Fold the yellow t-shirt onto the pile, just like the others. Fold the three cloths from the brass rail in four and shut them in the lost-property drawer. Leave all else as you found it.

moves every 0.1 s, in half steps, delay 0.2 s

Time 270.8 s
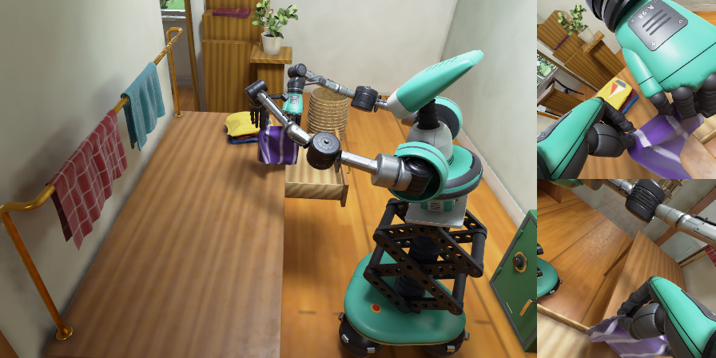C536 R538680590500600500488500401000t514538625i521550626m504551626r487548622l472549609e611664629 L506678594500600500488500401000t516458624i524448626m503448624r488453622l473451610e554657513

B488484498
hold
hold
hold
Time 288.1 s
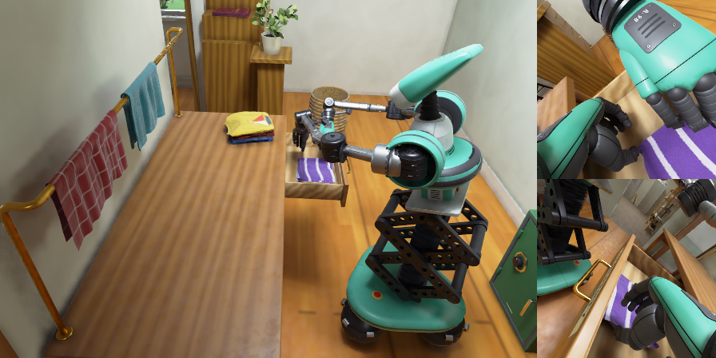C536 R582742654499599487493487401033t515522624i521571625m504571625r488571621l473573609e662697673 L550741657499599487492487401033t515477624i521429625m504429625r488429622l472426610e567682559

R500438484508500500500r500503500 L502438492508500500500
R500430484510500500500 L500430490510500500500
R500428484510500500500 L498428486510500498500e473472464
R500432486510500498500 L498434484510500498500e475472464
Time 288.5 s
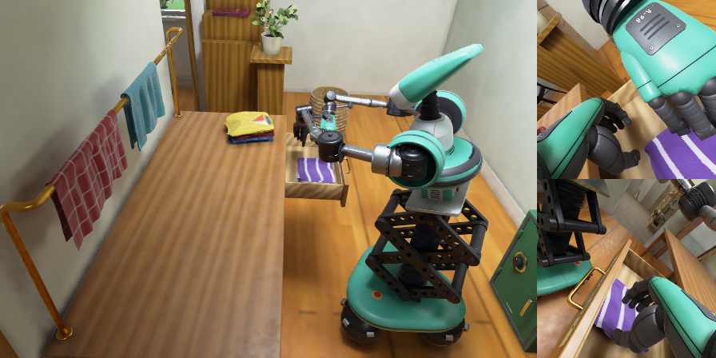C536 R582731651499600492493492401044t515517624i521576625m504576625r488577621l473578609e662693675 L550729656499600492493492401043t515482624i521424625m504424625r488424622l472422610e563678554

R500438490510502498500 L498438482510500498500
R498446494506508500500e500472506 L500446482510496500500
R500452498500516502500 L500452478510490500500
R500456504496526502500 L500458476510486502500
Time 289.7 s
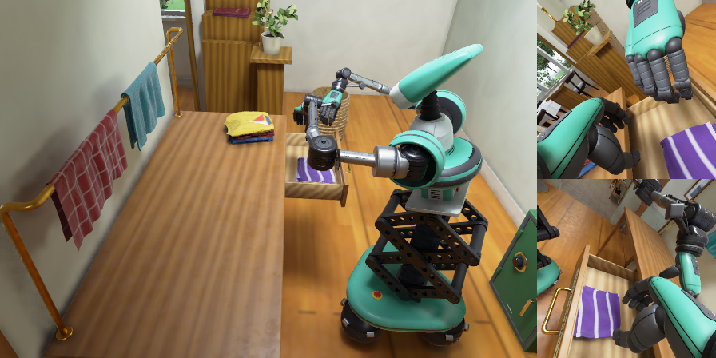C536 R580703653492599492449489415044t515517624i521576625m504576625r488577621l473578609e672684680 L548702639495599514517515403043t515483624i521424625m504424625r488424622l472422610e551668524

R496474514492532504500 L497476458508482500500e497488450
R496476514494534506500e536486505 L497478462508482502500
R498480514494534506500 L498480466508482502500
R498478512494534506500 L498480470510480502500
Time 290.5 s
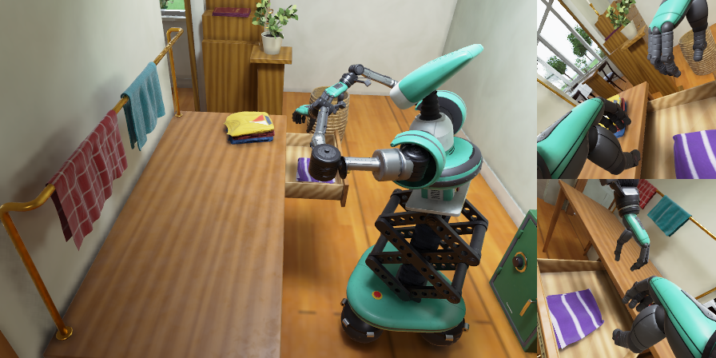C536 R578694658480597489417477449044t515517624i521576625m504576625r488577621l473578609e685680681 L546694625487596525541529414043t515483624i521424625m504424625r488424622l472422610e551666508

R498484506500534512500 L500486480506482506500
R498484506498532512500 L500486480506482508500
R496486506498532514500 L498484482506482508500
R496486506500532514500 L498486482506482508500
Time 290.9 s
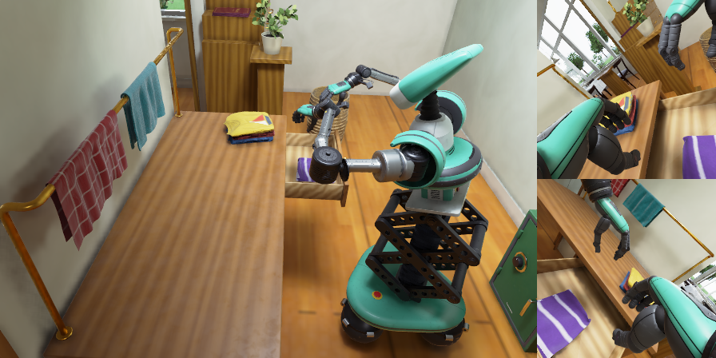C536 R578691660470595495410470469044t515517624i521576625m504576625r488577621l473578609e693678681 L546691621479594528551535421043t515483624i521424625m504424625r488424622l472422610e552666504

R496488506500532512500 L498486482508482506500
R496486506498532512500 L500488484508482506500
R496488504498534512500 L498488484506482506500
R496488504500534512500 L500490486506482508500
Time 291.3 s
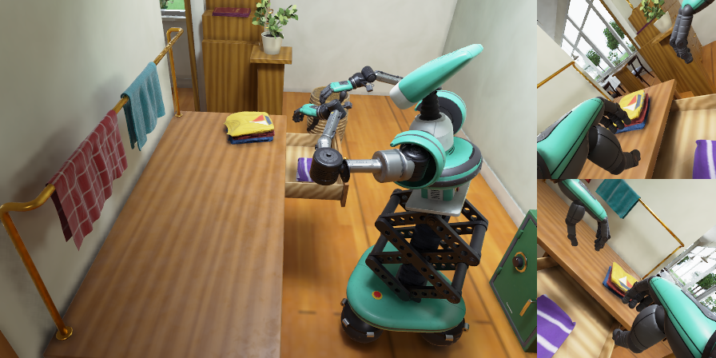C536 R576688661461592502408461490044t515517624i521576625m504576625r488577621l473578609e697676680 L545688617471591530559542431043t515483624i521424625m504424625r488424622l472422610e552666503

R496490504500532512500 L498490486506482508500
R494490504500532514500 L498492488506482508500
R494492504498534514500 L498492490508480506500e498494510
R494494504498534512500 L500494492508480506500
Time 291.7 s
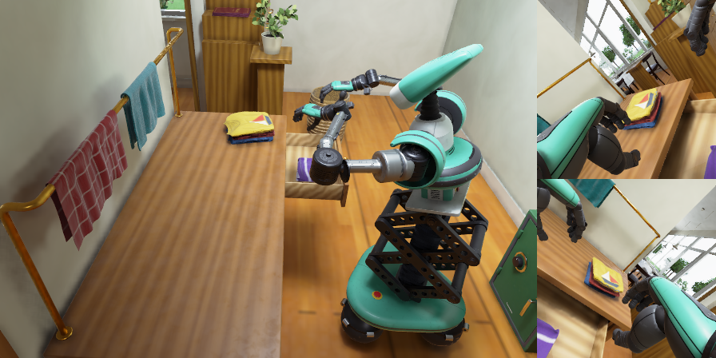C536 R575686663455588512412453511044t515517624i521576625m504576625r488577621l473578609e696677680 L544686615462588530564548441043t515483624i521424625m504424625r488424622l472422610e552666504

R494494504500532512500e474510502 L498494492506482508500
R494496502500530512500 L498496494506484508500
R494496502500528512500 L498498496506484506500
R496498502498524508500 L500500498504486504500
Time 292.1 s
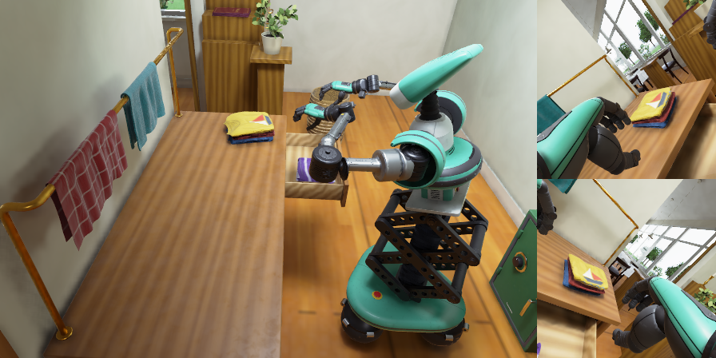C536 R574684664451584523422446531044t515517624i521576625m504576625r488577621l473578609e692679681 L543684613454584530569555452043t515483624i521424625m504424625r488424622l472422610e551666507

R496498502500518506500 L498498498502490504500
hold
hold
R500500500500500500500 L502500500
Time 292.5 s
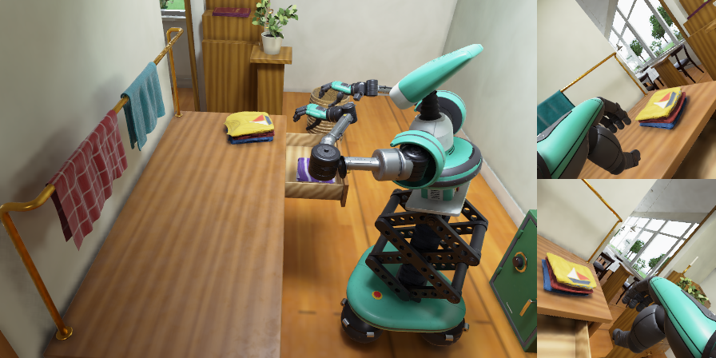C536 R573684665450582529429443541044t515517624i521576625m504576625r488577621l473578609e687682681 L543684613450582528571557459043t515483624i521424625m504424625r488424622l472422610e551666510

hold
hold
L500500500502500500500
B501503504
B504511515
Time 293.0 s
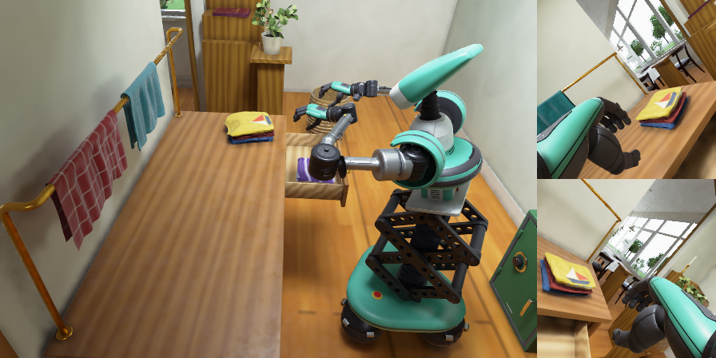C536 R573684665450582529429443541044t515517624i521576625m504576625r488577621l473578609e687682681 L543684613450582528571557459043t515483624i521424625m504424625r488424622l472422610e551666510

B507523532
B511534548
B513544561
B514550570
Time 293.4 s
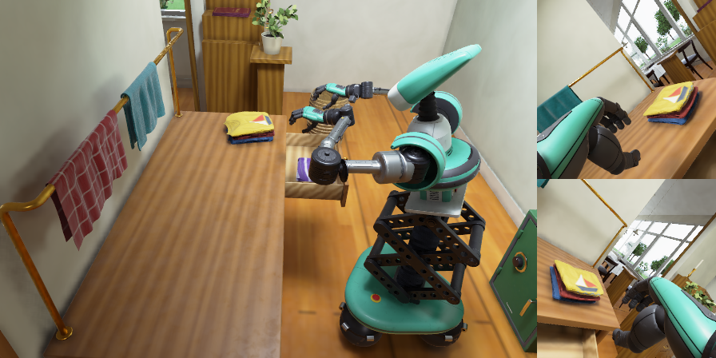C536 R558684652448582524426443535044t515517624i521576625m504576625r488577621l473578609e671682676 L533684598448582524574558465043t515483624i521424625m504424625r488424622l472422610e548666495

L500498496 B514553573
L504496496500500500500 B514551572
B513546566
B511539556
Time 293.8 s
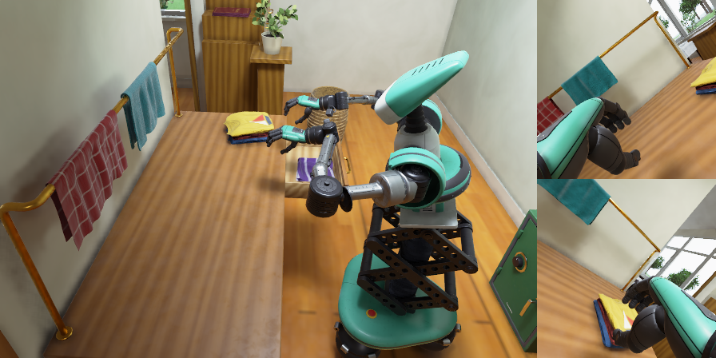C536 R524684611445582514420443519044t515517624i521576625m504576625r488577621l473578609e630682658 L510684552444582514579558480043t515483624i521424625m504424625r488424622l472422610e547666456

B509529541
B506517524
hold
hold
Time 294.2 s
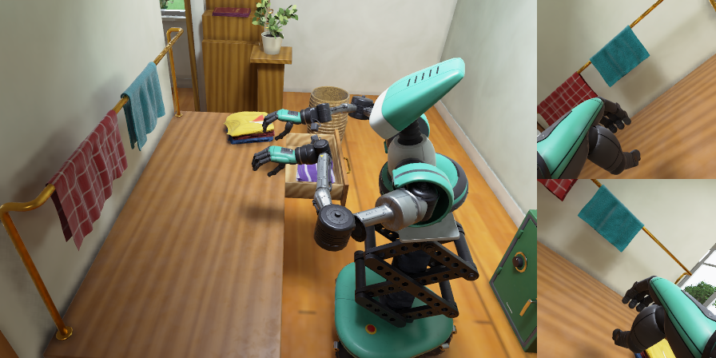C536 R508684582443582507418443509044t515517624i521576625m504576625r488577621l473578609e607682643 L501684522443582507581557491043t515483624i521424625m504424625r488424622l472422610e550666432

hold
hold
hold
hold
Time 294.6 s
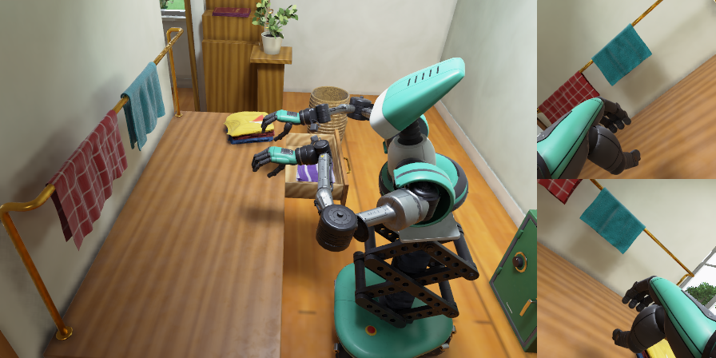C536 R508684584443582507419443509044t515517624i521576625m504576625r488577621l473578609e607682643 L502684524443582506581558490043t515483624i521424625m504424625r488424622l472422610e550666432

hold
hold
hold
hold
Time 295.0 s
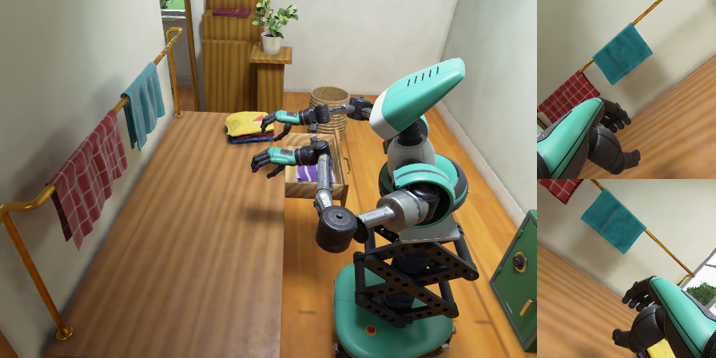C536 R508684583443582507419443509044t515517624i521576625m504576625r488577621l473578609e607682643 L502684523443582506581558490043t515483624i521424625m504424625r488424622l472422610e550666432

hold
B502500500
B506500500
B512501500
B517501501
B521502501
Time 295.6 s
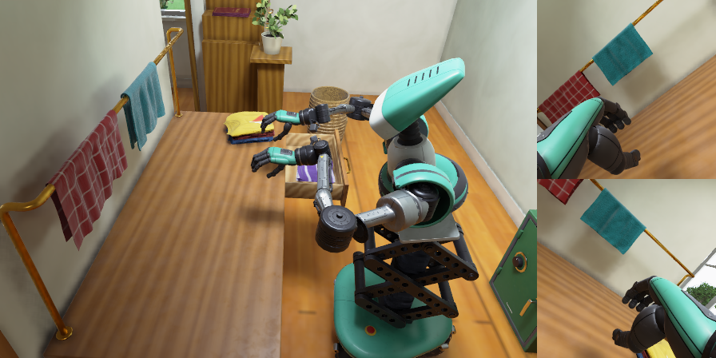C536 R507684583443582507419443509044t515517624i521576625m504576625r488577621l473578609e605682643 L501684524443582506581558491043t515483624i521424625m504424625r488424622l472422610e547666432

B525502501
B530502500
B533501501
B536502501
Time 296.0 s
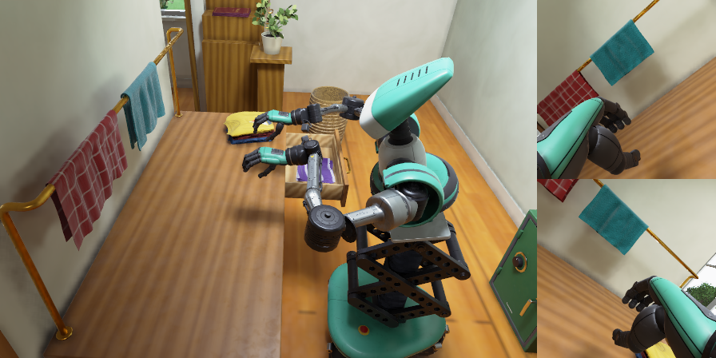C536 R498684583443582507419443509044t515517624i521576625m504576625r488577621l473578609e594682644 L491684524443582506581558491043t515483624i521424625m504424625r488424622l472422610e538666433

B538502501
B540503501
B541503501
B541503501
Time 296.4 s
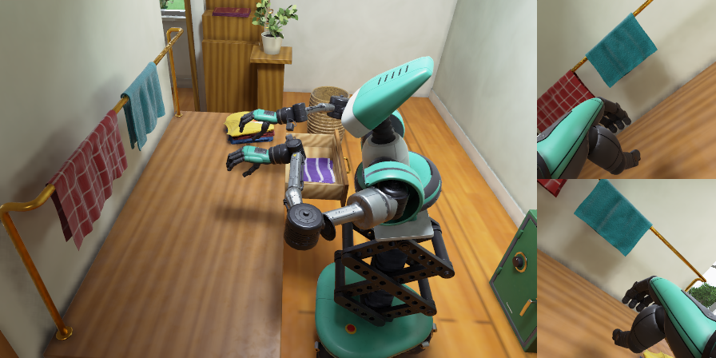C536 R483684585443582506419443509044t515517624i521576625m504576625r488577621l473578609e579682645 L476684525443582506581558491043t515483624i521424625m504424625r488424622l472422610e523666434

B541502501
B540502501
B539502501
B537502501
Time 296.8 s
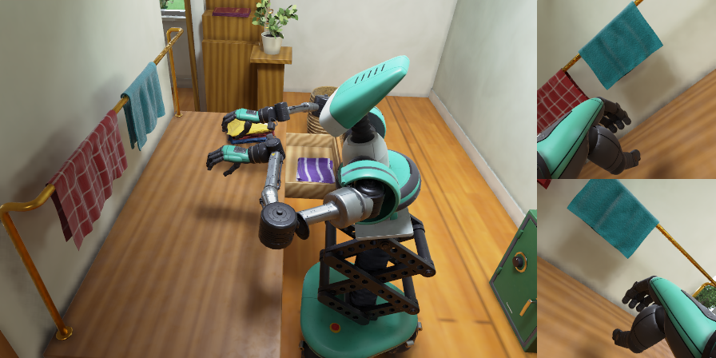C536 R466684585443582506418443509044t515517624i521576625m504576625r488577621l473578609e562682646 L459684526443582506581557491043t515483624i521424625m504424625r488424622l472422610e506666435

B534502501
B530502501
B526502501
B522502500
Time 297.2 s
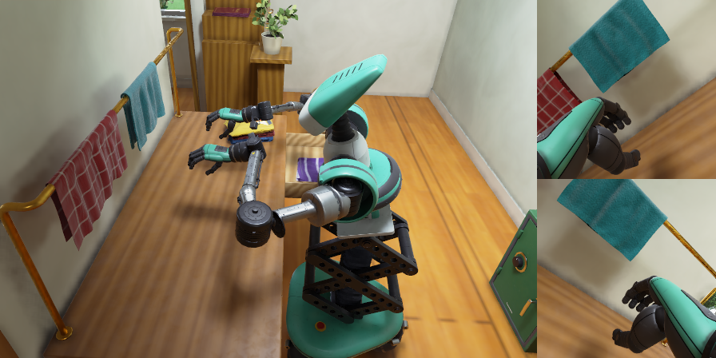C536 R450684586443582506418443508044t515517624i521576625m504576625r488577621l473578609e547682647 L444684526443582506581557491043t515483624i521424625m504424625r488424622l472422610e492666436

B518501500
B513501500
B508500501
hold
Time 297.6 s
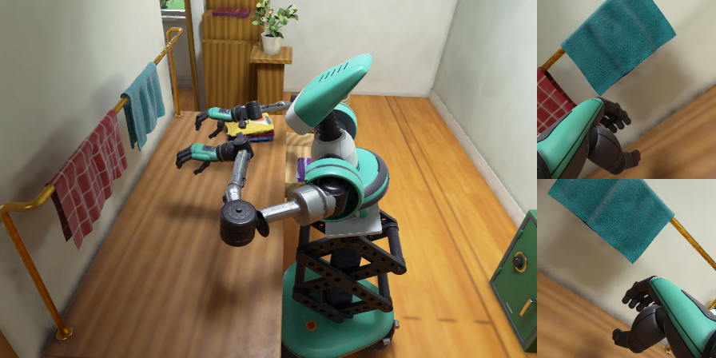C536 R442684587443582506418443508044t515517624i521576625m504576625r488577621l473578609e539682648 L436684527443582506581557491043t515483624i521424625m504424625r488424622l472422610e485666436

hold
hold
hold
hold
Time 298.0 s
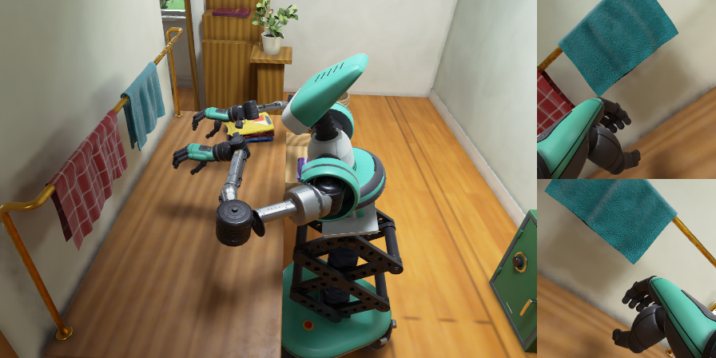C536 R441684587443582506418443508044t515517624i521576625m504576625r488577621l473578609e539682648 L435684527443582506581558492043t515483624i521424625m504424625r488424622l472422610e484666436

hold
hold
hold
R502492500 L502492500e500510502
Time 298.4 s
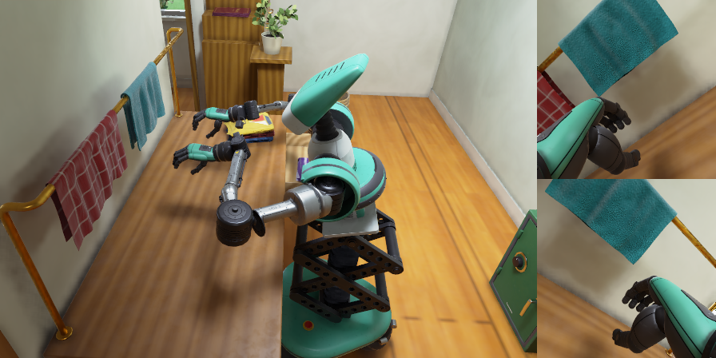C536 R441684587443582506418443508044t515517624i521576625m504576625r488577621l473578609e539682648 L435684527443582506581558492043t515483624i521424625m504424625r488424622l472422610e484666436

R502478500e502502492 L502478500e504524504
R504462500500500502500e504498486 L504462500500500502500e510524508
R504450498e506488484 L504450500e516512510
R504444498e504478482 L504444500e518504512
R502442500e504474482 L502442500e520496514
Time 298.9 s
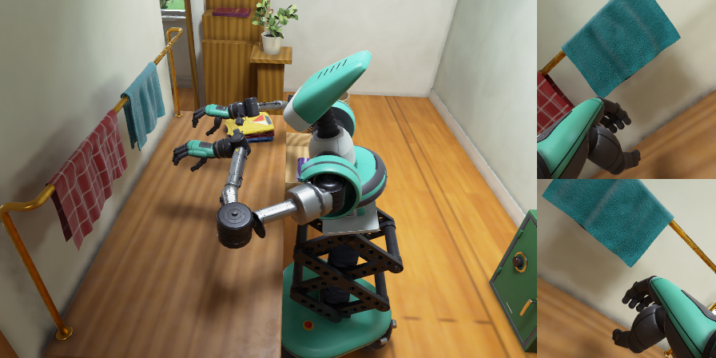C536 R441679587442582506419442508044t515517624i521576625m504576625r488577621l473578609e539681646 L435679527442581506581558491043t515483624i521424625m504424625r488424622l472422610e486670438

R500448500e506472484 L500448500e520490512
R500454500e508470486 L498454500e520484510
R500456500e506470486 L498454500e520484510
R500458500e506472486 L500458500e520484510
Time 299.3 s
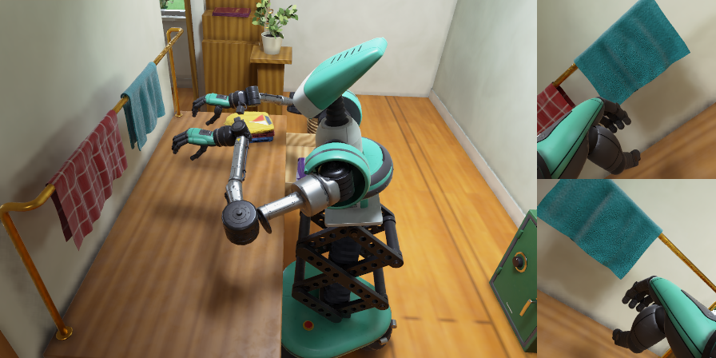C536 R441667587442581506419442508044t515517624i521576625m504576625r488577621l473578609e540675642 L436667527442581506581558491043t515483624i521424625m504424625r488424622l472422610e490668440

R498458500e506472484 L500460500e520484510
R498460500e508472484 L500460500e520482510
R500458500e506472484 L500458500e520484514
R500460500e506476482 L500460500e520488516
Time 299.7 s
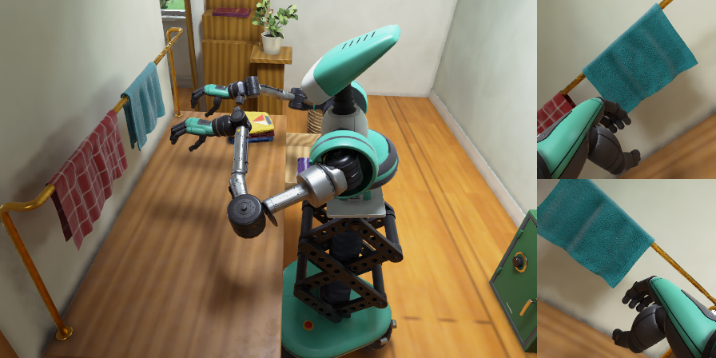C536 R441658587442582506419442508044t515517624i521576625m504576625r488577621l473578609e541669639 L435658527442582506581558491043t515483624i521424625m504424625r488424622l472422610e494664442

R500462500e506480480 L500464502e522494518
R498472500500500498500e508482478 L498470500e526498520
R498486500e508494478 L498484500e524512522
Re502508484 L498496500500500500500e518520518
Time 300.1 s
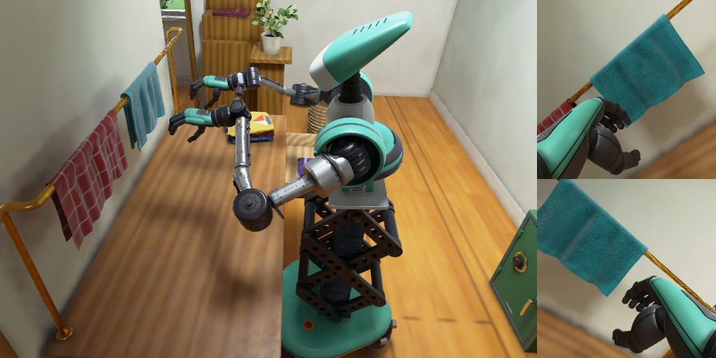C536 R441650587442582506419442508044t515517624i521576625m504576625r488577621l473578609e542665635 L435650527442582506581558491043t515483624i521424625m504424625r488424622l472422610e498662446

Le506518512
hold
hold
hold
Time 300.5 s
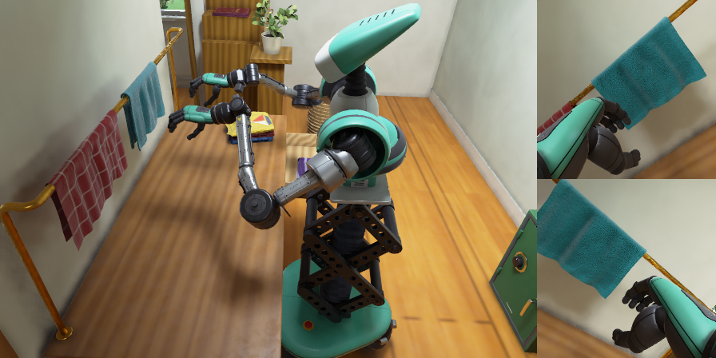C536 R441650587443582506418443508044t515517624i521576625m504576625r488577621l473578609e543666633 L435650527443582506581557491043t515483624i521424625m504424625r488424622l472422610e501665448

R500482496 L502480498500500498500
R498464494500500498500 L500464494
R492446490500500496500 L494446492500498496500
R488436488500498494500 L490436490500498496500
